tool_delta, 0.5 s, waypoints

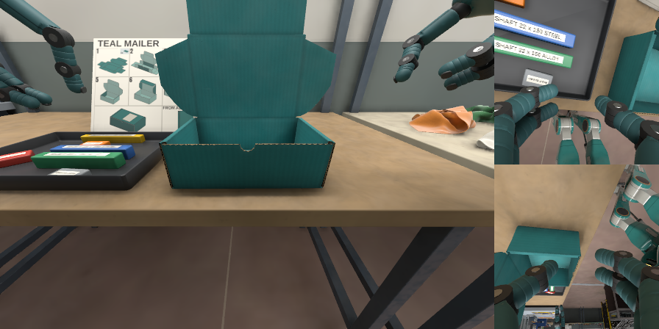R 243 -7 253, -56 82 -12, 22 0 -98, 40, tips 0 -29 146, 12 28 146, -12 28 147. L -270 14 250, 27 95 16, 94 -30 17, 40, tips 0 29 146, 12 -28 146, -12 -28 146. Base. Head 0 28. Camera 963, 0 47 88, 100 0 0

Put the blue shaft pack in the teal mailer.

R500500500500500500501t500499500i500500500m500501500 L561438464534532463499t500500500m500500500 B500500500
